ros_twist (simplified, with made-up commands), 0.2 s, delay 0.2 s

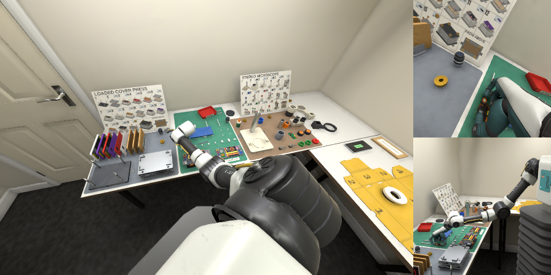R 595 -375 786, 10 18 -98, 85 -53 -1, 25, tips 17 19 107, 17 74 107, 6 45 63, -10 42 56, -22 41 51. Base. Head -47 49. Camera 50 -61 1504, 45 -48 -76, -73 -69 1

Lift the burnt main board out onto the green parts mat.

twist: {linear: {x: 0.000, y: 0.000, z: 0.000}, angular: {x: 0.00, y: 0.00, z: 0.00}}
gripper: {position: 0.010}
thumb: {thumb_x: 0.002, thumb_y: -0.015, thumb_z: 0.006}
index: {index_x: -0.005, index_y: 0.022, index_z: 0.010}
middle: {middle_x: 0.000, middle_y: 0.000, middle_z: 0.000}
ring: {ring_x: 0.000, ring_y: 0.000, ring_z: 0.000}
little: {little_x: 0.000, little_y: 0.000, little_z: 0.000}
cmd_vel: {linear: {x: 0.000, y: 0.000}, angular: {z: 0.00}}
head: {pan: 0.00, tilt: 0.00}
